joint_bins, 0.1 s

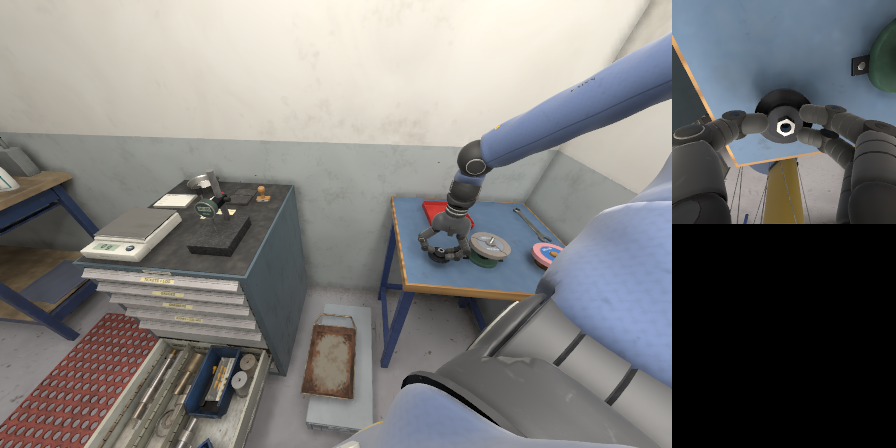R joints -2 125 -34 127 -43 10 -96, 410 -658 46, -1 0 -100, -80 -60 1, 33, tips 0 -29 158, 15 27 160, -15 27 160. Torso joints 652. Base. Head -32 38. Camera 126 -54 629, 67 -41 -63, -52 -85 0

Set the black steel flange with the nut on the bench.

125 125 129 127 128 125 128 31 128 128 128 128 127 127 128 128 128 128 128 128 128 128 128
